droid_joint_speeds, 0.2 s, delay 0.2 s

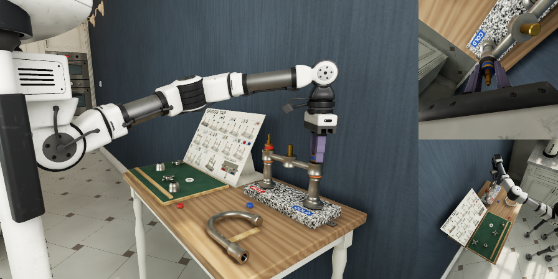R joints 14 106 93 56 74 96 -12, 713 -447 180, 0 0 -100, 86 51 0, 26. Torso joints 536. Base. Camera -14 -577 372, 81 55 -20, 56 -83 -1

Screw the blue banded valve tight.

[-0.01, -0.06, -0.11, 0.00, 0.11, 0.05, 2.07, 1.00, 0.000, 0.000, 0.000, 0.00]
